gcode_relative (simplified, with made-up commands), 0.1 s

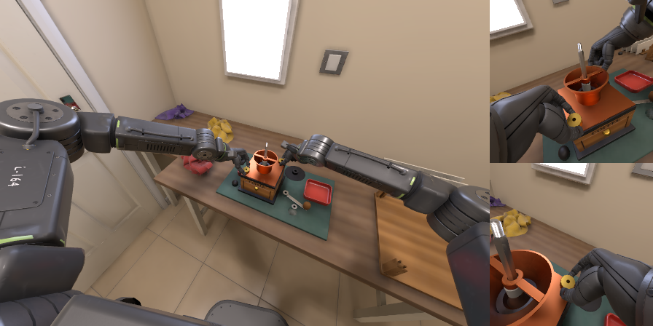R 609 -49 131, 7 43 -90, 99 -16 0, 9, tips 13 24 104, 13 56 105, 5 37 59, -8 33 52, -18 33 48. L 541 83 131, -13 -42 -90, -96 28 1, 11, tips 12 -22 104, 13 -55 105, 5 -37 59, -8 -34 53, -17 -32 48. Base. Camera 135 15 572, 70 13 -70, 18 -98 0

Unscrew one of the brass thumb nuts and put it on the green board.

T1 G91 G1 X0.0 Y0.0 Z0.0 A-0.1 B-0.1 C9.5 S0.0
T1 M100 (middle) 0.1 0.1 -1.6
T2 G91 G1 X-0.1 Y0.2 Z0.7 A0.0 B-0.1 C9.3 S0.0
T2 M100 (ring) 0.0 0.0 -1.1
T2 M100 (little) -0.2 0.1 -1.3
